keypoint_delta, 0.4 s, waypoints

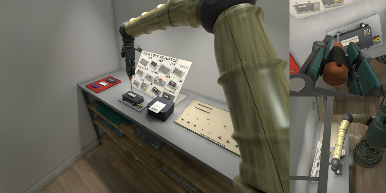R -91 295 742, 1 100 0, 25 0 -97, 30. Base. Camera 490, 0 55 83, 100 0 0

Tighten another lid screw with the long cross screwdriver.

R498494499495501463504500538 B500500500
